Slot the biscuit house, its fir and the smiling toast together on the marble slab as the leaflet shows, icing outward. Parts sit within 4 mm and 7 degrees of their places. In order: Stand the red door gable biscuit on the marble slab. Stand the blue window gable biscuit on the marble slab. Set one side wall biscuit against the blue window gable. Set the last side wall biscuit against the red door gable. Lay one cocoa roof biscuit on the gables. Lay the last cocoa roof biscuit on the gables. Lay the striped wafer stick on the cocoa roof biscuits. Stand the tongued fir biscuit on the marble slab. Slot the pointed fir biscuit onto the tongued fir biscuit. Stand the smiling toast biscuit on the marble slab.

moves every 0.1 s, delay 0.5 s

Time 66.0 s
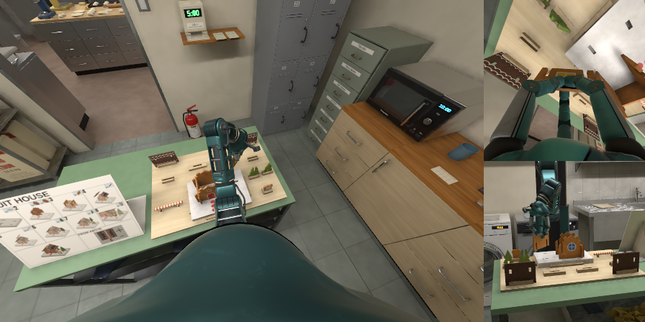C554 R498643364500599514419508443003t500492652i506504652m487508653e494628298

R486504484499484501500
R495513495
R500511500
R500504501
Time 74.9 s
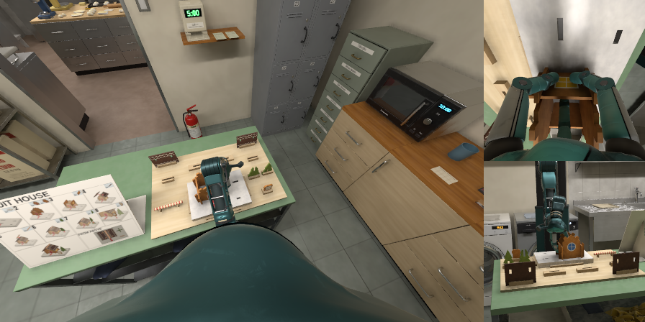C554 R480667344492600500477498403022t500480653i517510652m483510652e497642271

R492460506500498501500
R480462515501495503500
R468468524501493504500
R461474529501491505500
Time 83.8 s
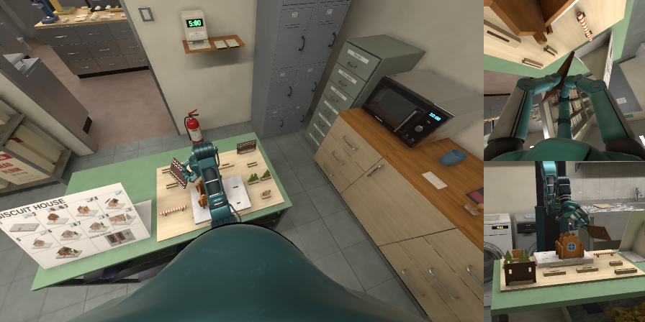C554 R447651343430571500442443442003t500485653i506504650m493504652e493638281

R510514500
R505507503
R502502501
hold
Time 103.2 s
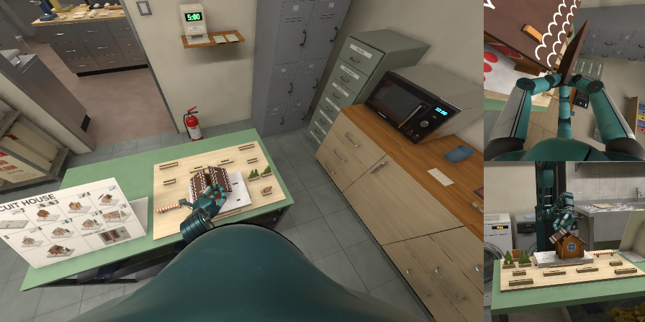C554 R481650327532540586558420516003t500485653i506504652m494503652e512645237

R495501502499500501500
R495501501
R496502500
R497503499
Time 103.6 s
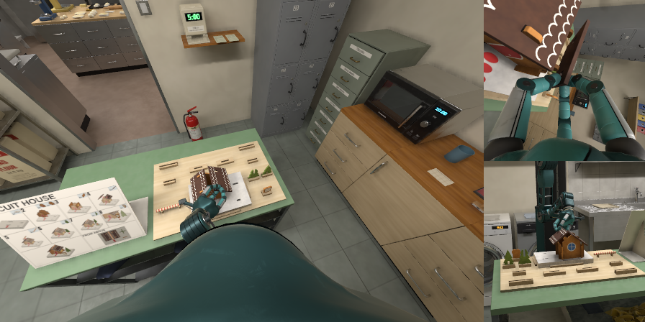C554 R481651327532540586558420516003t500485653i506504652m494503652e512645237

R497503499
R498503499
hold
hold
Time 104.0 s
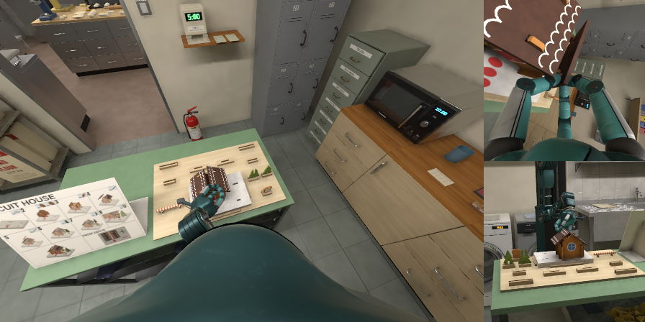C554 R479651327531542585559421517003t500485653i506504652m494503652e511645239

hold
hold
hold
R499500500
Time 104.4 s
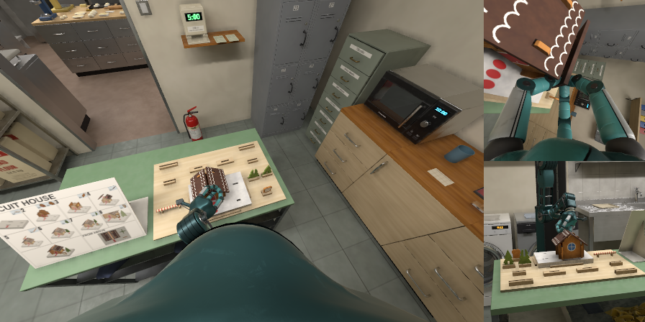C554 R478653327531542585559421517003t500485653i506504652m494503652e511645239

R498501500
R498502499
R498502499
R498502499
R498502500
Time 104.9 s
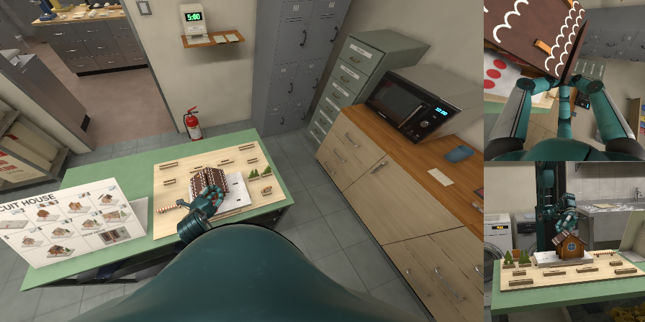C554 R478653327531542585559421517003t500485653i506504652m494503652e511645239

R499502500
hold
hold
R500500500500500500500
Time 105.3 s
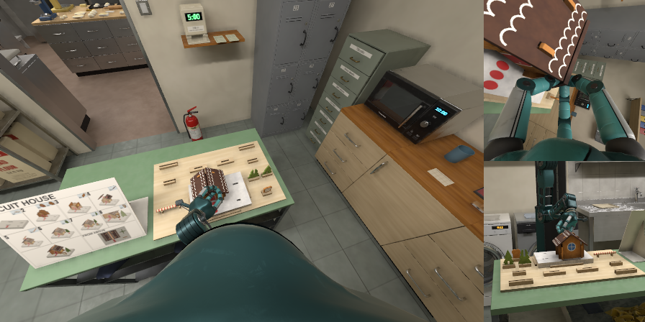C554 R477653327531542585559421517003t500485653i506504652m494503652e511645239

hold
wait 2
Rt500506497i493496496m506496496
Rt500501499i499499499m501499499
Rt500499500i501500500m499500500
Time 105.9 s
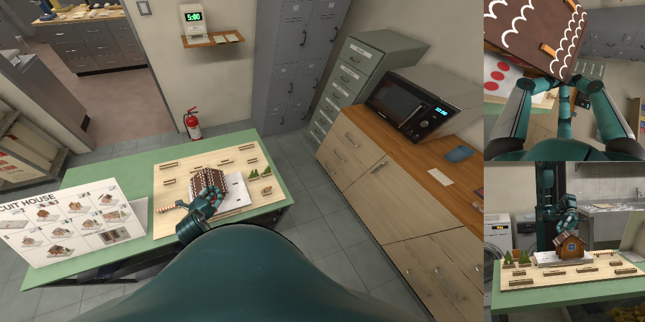C554 R477654327531541586559421516003t500485653i506504652m494503652e511645239

Rt500499500i501501500m499501500
Rt500498500i502501500m498501500
Rt500498500i502501500m498501500
Rt500494500i508505500m491505500
Rt500496499
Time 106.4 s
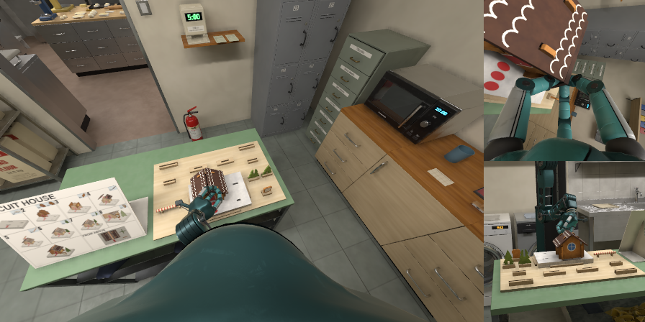C554 R477654327531541586559421516005t500483653i507504653m493504652e511645239

hold
Rt500501500
R499499498t500502500
R497497492499500500500t500503500
R495495487
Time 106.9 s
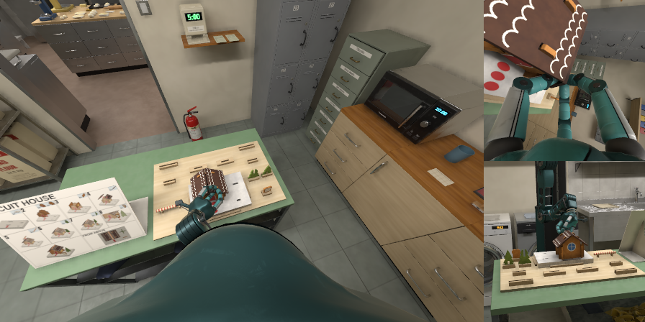C554 R477654327531541586559421516013t500480653i510506653m490506652e511645239

R494494485
R495493485
R496493486
R496495489
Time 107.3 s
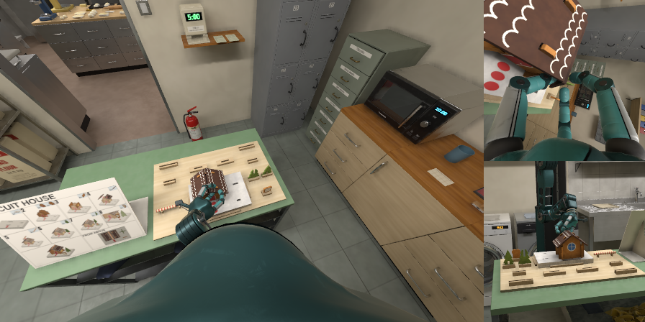C554 R477654326531541586559421516023t500478652i516509653m483510652e511645239

hold
R499499499
hold
hold
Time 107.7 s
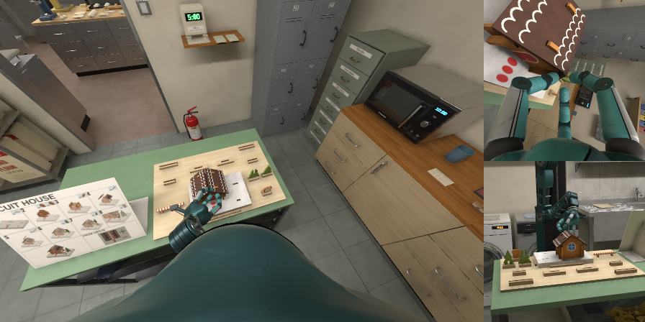C554 R474651320531542585559421517022t500480652i516509653m483510652e513645239

R501499500
R501493500e501492500
R500484500e501483500
R499479500e500478500
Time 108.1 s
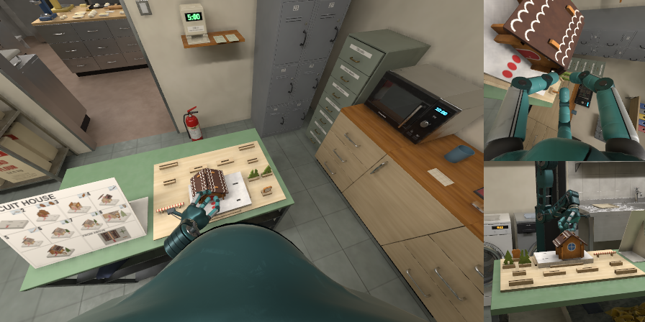C554 R473650317531542585559421517022t500480652i516509653m483510652e513645240

R500480500e501478500
R500485500e501483500
R500493500
R500498500
hold
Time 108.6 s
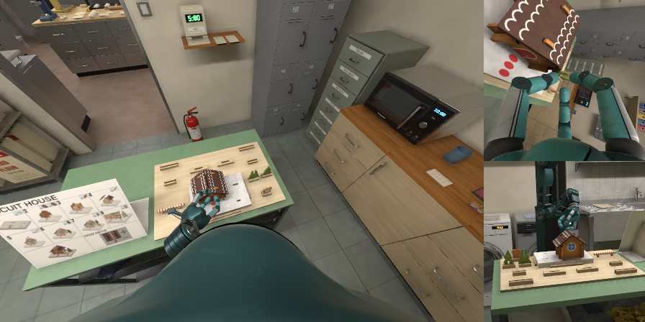C554 R474649317531542585559421517022t500480652i516509653m483510652e513645240

hold
hold
R491506500495500502500t500494500i506503500m495503500
R480512501489499505500t500493500i507504500m494503500
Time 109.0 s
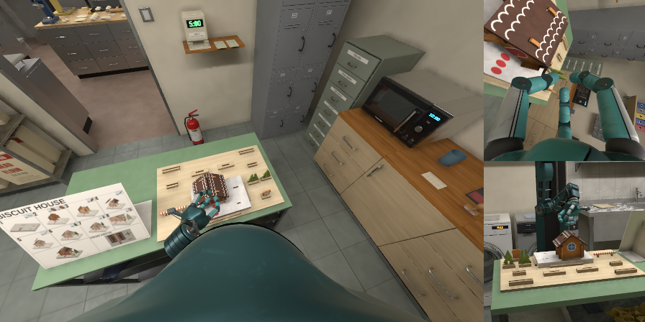C554 R473650317531542585559421517022t500480652i516509653m483510652e513645240

R468518503482498507500
R459524504478497508500
R454527505476496509500
R453527505475496509500
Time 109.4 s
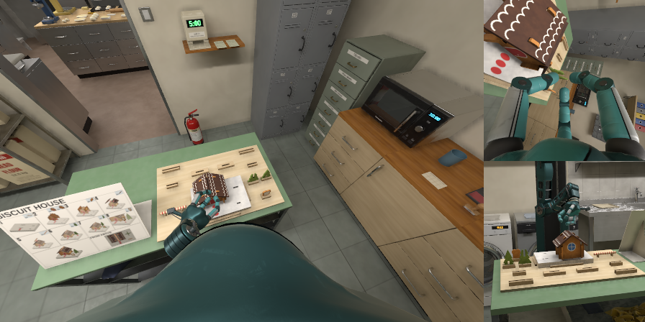C554 R473650317531543585560422518022t500480652i516509653m483510652e513645240

R453527504474496509500
R453528504472495509500
R452528503470495508500
R453528502470496508500
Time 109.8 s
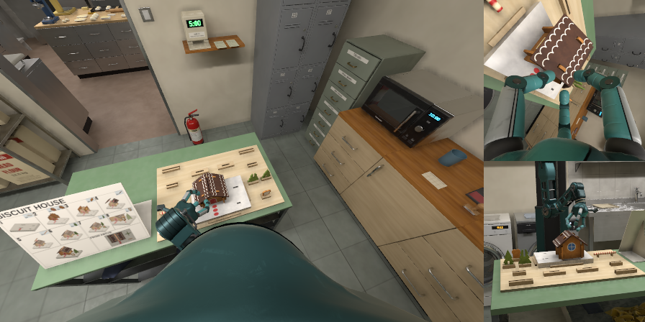C554 R458659318523567571566436539036t500473652i523513653m478513652e501646248

R458526502473497508500
R466524502478497507500
R480521501487498504500
R494519501
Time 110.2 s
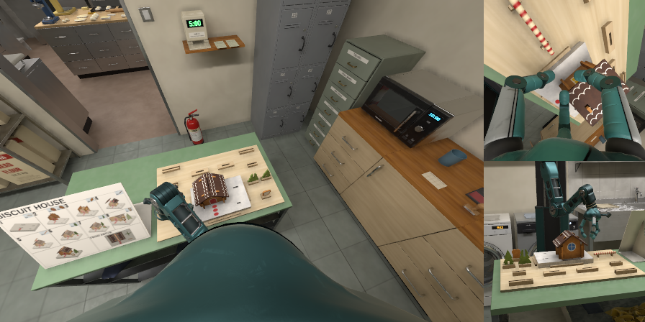C554 R438672319510591540569465563036t500473652i523513653m478513652e487643262

R500512500
hold
hold
hold
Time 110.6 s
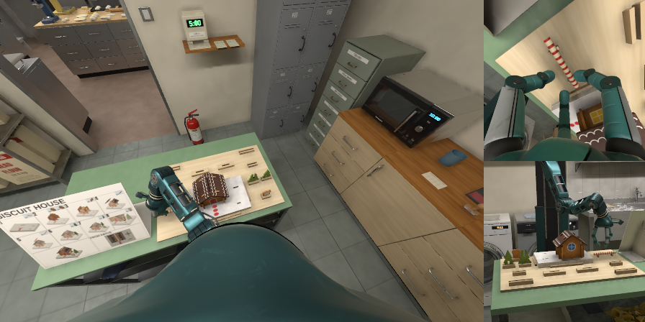C554 R420684319500600505568497573036t500473652i523513653m478513652e475633279

R500507500
R501512500
R501513500
R501511500
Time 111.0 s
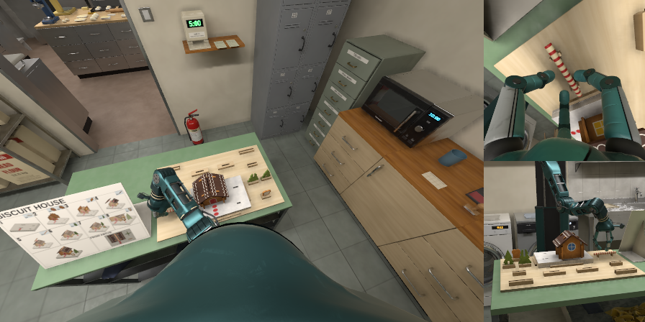C554 R420687319499600504568497573036t500473652i523513653m478513652e475633280

R500507501
hold
hold
Rt500502500i497498499m502499500
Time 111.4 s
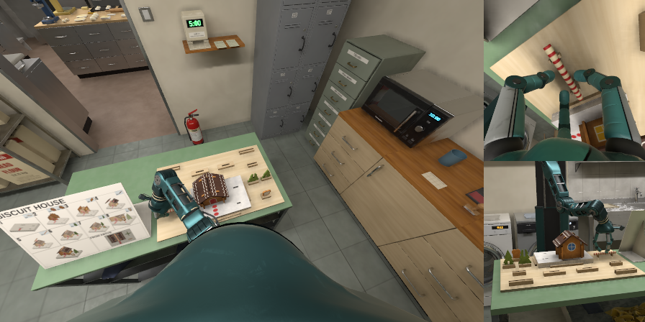C554 R420690319499600504568497573036t500473652i523513653m478513652e476634279

Rt500504500i495497499m504498500
Rt500504500i496497500
Rt500504500i496498500m504498500
Rt500504500i497498500m504498500
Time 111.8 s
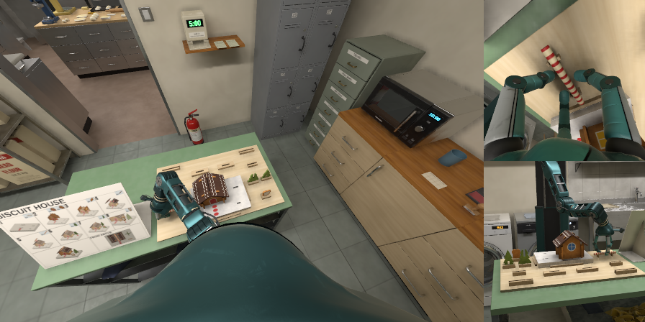C554 R420693319499600504568497573036t500473652i523513653m478513652e475634279

Rt500504500i496498500m504498500
Rt500504500i496498500m504498500
Rt500504500i496498500m504498500
Rt500504500i501500500m504498500
Rt500505500m504497500
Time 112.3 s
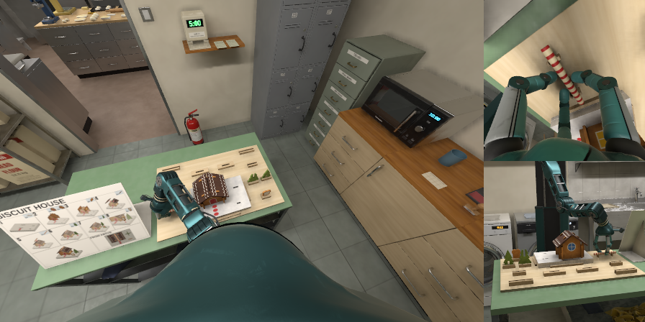C554 R420693319499600504568497573027t500478652i519511652m481511652e475634279

Rt500505500m505497500
R500500500t500505500m505497500
Rt500500499m506497499
Rm507496499
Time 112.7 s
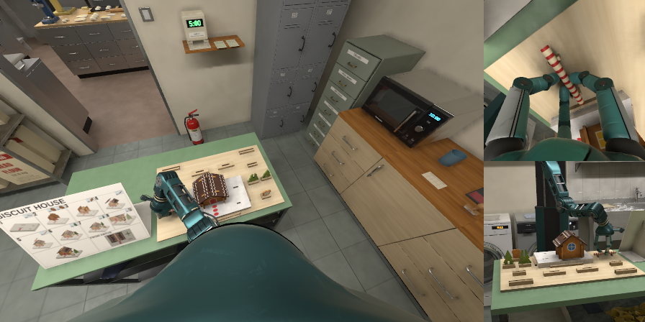C554 R420693319499600504568497573018t500483652i516509653m485509653e475634279

Rm507496499
Rt500503499i496498498m505497497
Rt500507498i492495496m509495494
Rt500507498i490494496m510494493
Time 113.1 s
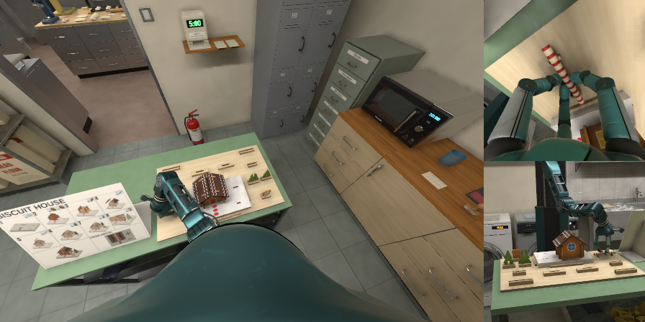C554 R420693319499600504568497573014t500487653i518510653m488507654e476634280

Rt500505498i491495496
hold
hold
R499495501
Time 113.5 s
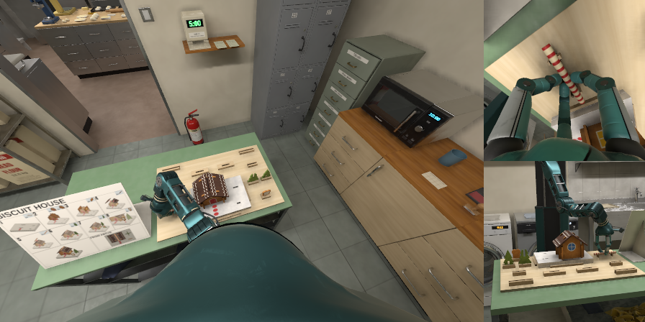C554 R420693319499600504568497573013t500487652i518510653m491505655e475634280

R499490501
R500488501
R500489500t500501500i493496497m505497497
R500493500
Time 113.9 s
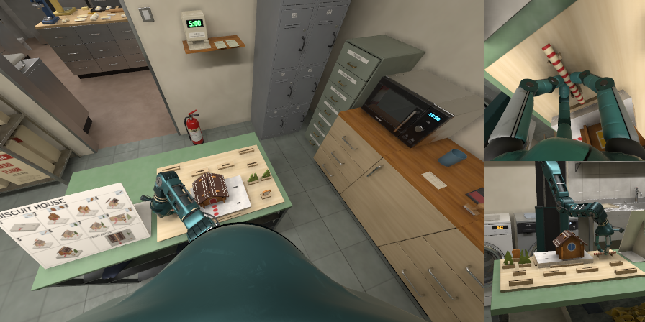C554 R420693319499600504568497573008t500491651i517510653m492505653e476634279

hold
hold
R500500500
R501498500500501500500
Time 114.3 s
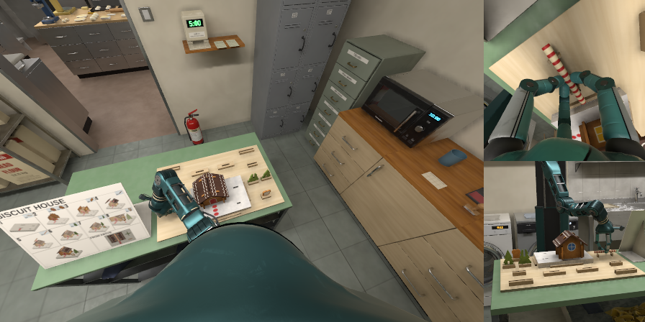C554 R420689319499600505568497573008t500491651i517510653m493504652e476634279

R505488502500505500500
R510477504500510500500
R517465508500517501500
R524456512500525501500
R530453514499531500500t500502499i492495496m506496496
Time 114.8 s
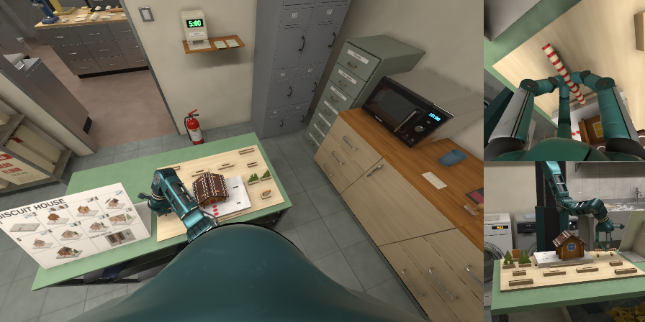C554 R420688319499600504568497573008t500491651i518510653m493504652e475634280

R534454515499534500500t500503499i491495496m507496496
R535458515500536500500t500503498i490494495
R536464514500537500500
R536471514500537500500
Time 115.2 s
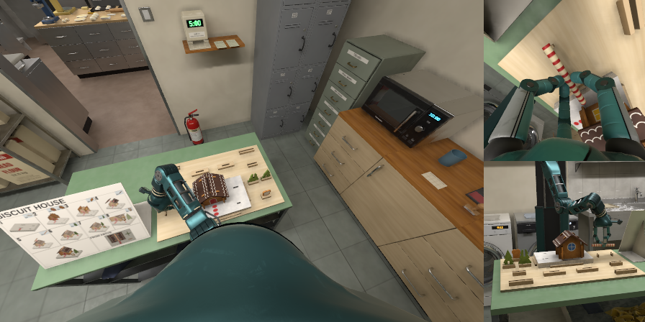C554 R424679321499600505578498562008t500491651i518510653m493504652e478635279

R536477514500537500500
R535484514500537501500
R534490514500537501500
R531499513501534501500
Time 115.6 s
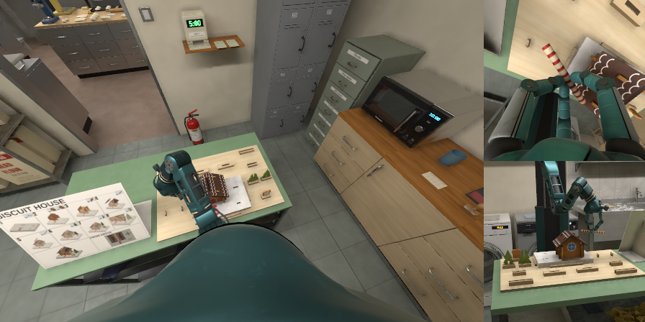C554 R438659327500600504598499519008t500491651i518510653m493504652e484636280

R526509512501528500500
R516517507501516499500
R506519502501506499500t500501500i493496497m505497497
R501512500
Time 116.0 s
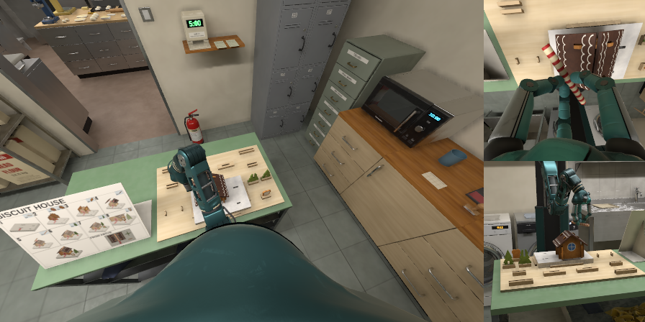C554 R455648334501600504591501458008t500491650i517510653m493504652e490637281

R500504500
hold
hold
hold
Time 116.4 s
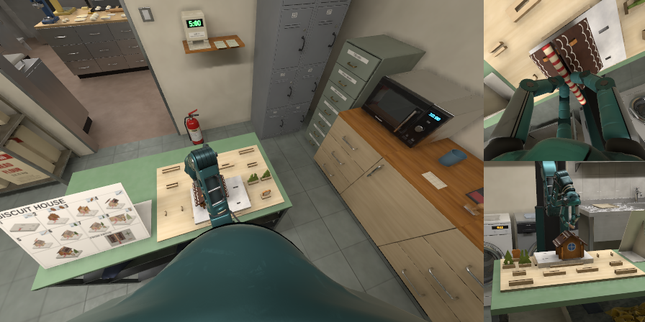C554 R464651338501600504572502431008t500491650i517510653m493504652e493639278

R499501500
R499503500
R500504500
R500505500
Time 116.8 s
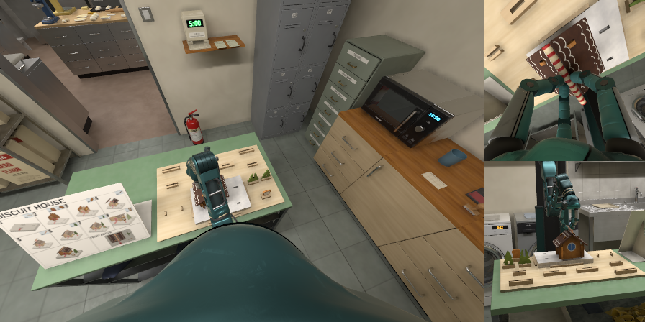C554 R465655338502600505571502430008t500491651i518510653m493504652e493640275

R500505500
R500504500
R500503500
R500504500
R500503500
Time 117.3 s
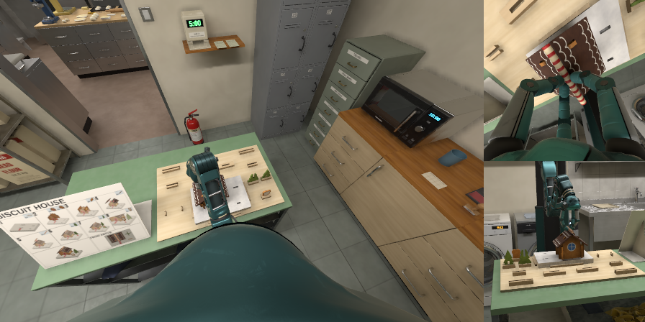C554 R465656338502600505571502430008t500491651i518510653m493504652e494640275

hold
hold
Rt500500499i494496497m503498498
Rt500494500i497498498m497502499
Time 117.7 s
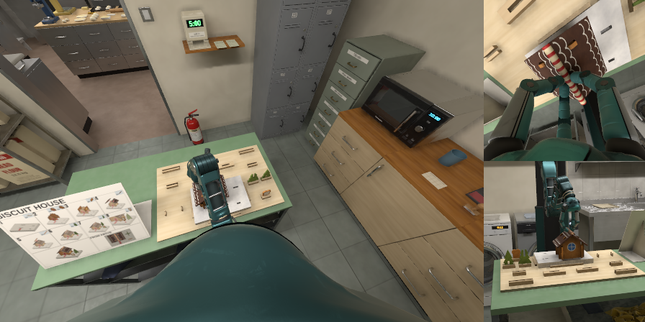C554 R465657338502600505571502430008t500491651i518510653m493504652e494641274

Rt500488501i501500499m490506500
R500501500t500488502i502501500m488507501
Rm488507501
Ri502501500m494504501
Ri501500500m498501500
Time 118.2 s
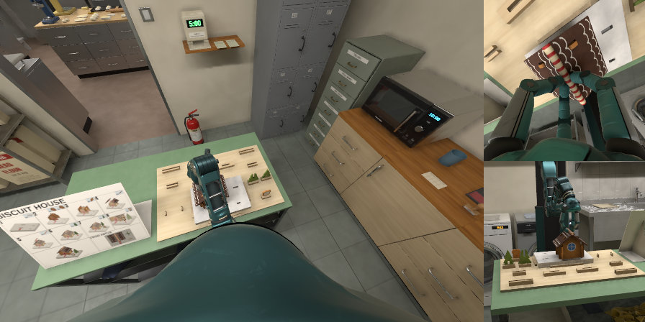C554 R465658338502600505571502430008t500491651i518510653m493504652e494641274

Rt500499500
R501494500
R503483501499500501500
R515479506498503502500
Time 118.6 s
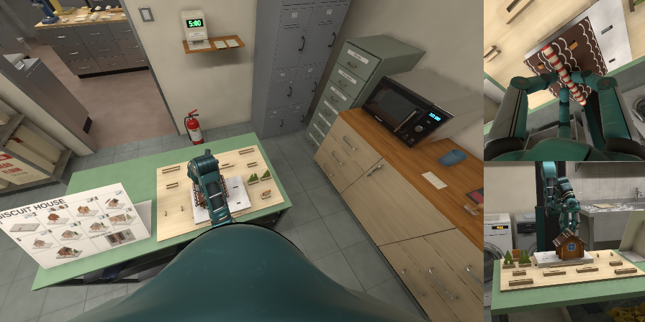C554 R465658338502600505571502430026t500479652i519511653m482510652e494641273

R534485514496508504500
R548494520494511506500
R555500523494512508500
R556504522495512508500
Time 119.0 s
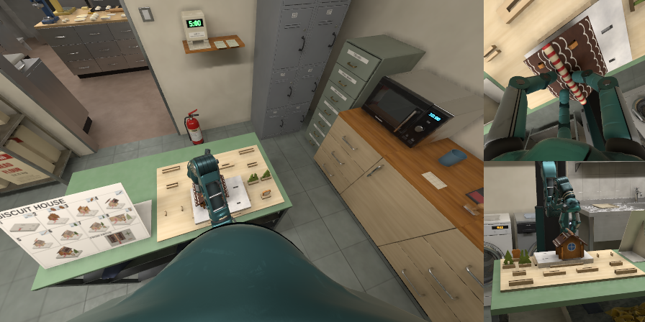C554 R465658338502600505571502430029t500477652i520512652m480512652e494641274

R555508521495512507500
R554512521496512507500
R554515521497512508500
R553518520497512508500
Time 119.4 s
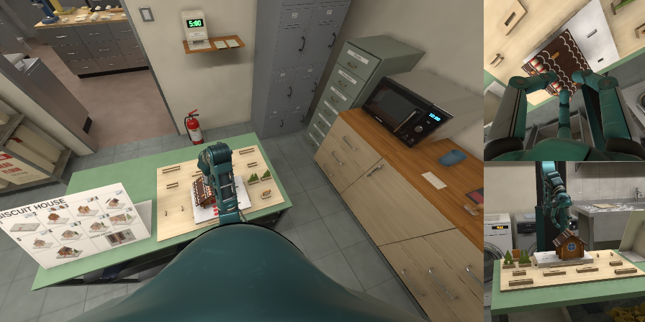C554 R477651343496600499564502423029t500477652i520512652m480512652e499638281

R553521518497512508500
R548523516498511507500
R541525513499509506500
R526524509499506504500
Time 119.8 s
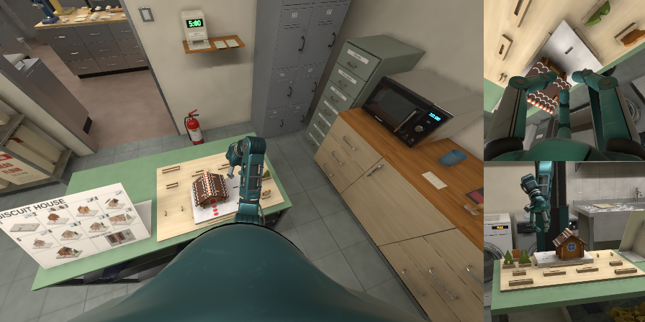C554 R500655352483598494549503413029t500477652i520512652m480512652e510636286

R507521504
R497516500
R496508499501500499500
hold
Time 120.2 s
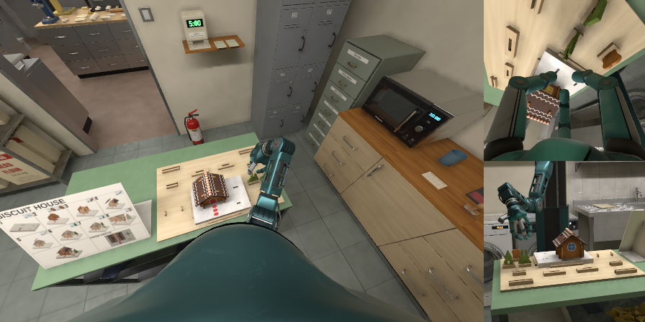C554 R522663359470595493533504406029t500477652i520512652m480512652e522632289

hold
hold
R496510500
R491521499
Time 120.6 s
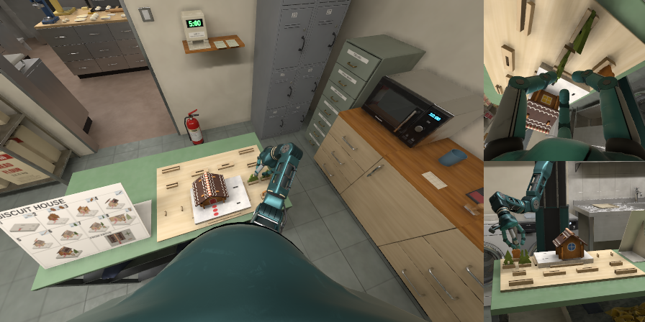C554 R528672361466594493528504404029t500477652i520512652m480512652e525631290

R488528498501500500500
R488529498
R491525498
R494518499
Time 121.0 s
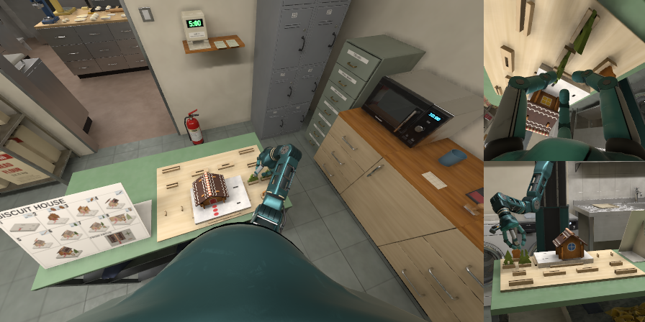C554 R527673362466594495528504404029t500477652i520512652m480512652e524631289

R497510500
hold
R500500500
Rt500503500i498499500m502499500
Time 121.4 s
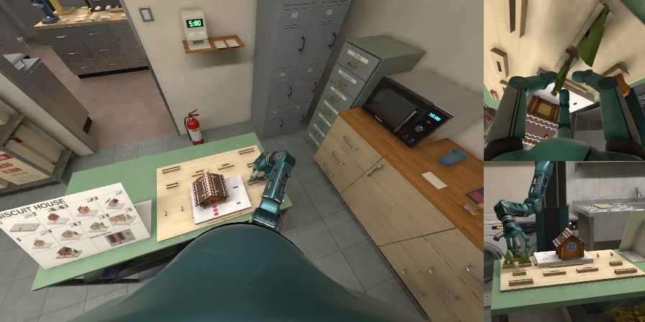C554 R523683361466594495528505404029t500477652i520512652m480512652e522633287

Rt500505500i496497500m504498500
Rt500505500
Rt500505500i495497500m504498500
Rt500505500i495497500m504498500
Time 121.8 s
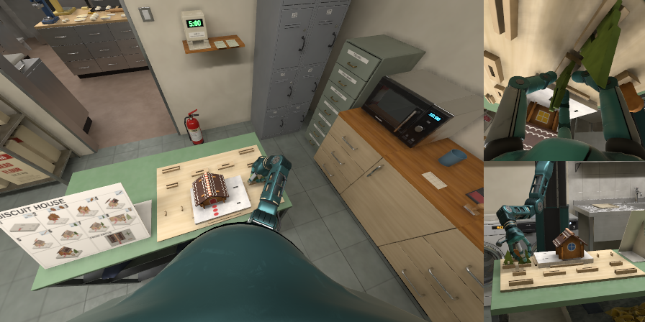C554 R522688361466594495528505404029t500477652i520512652m480512652e521634286

Rt500505500i495497500m504498500
Rt500505500i495497500m504498500
Rt500500499i495497500m504498500
Ri500500499m505497500
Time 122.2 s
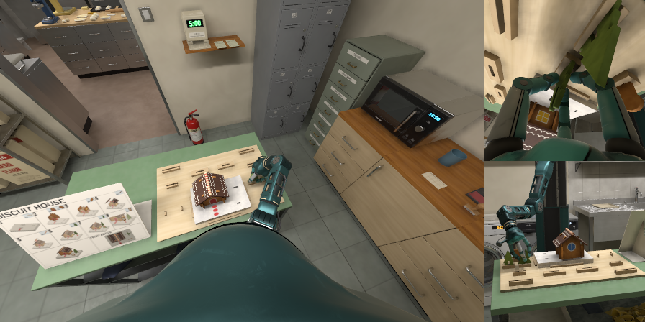C554 R522688361466594495528505404021t500482652i517510653m483510652e521634286

Rm505497500
Rm505497500
Ri498499500m502499499
Rt500504498i494496497m505497496
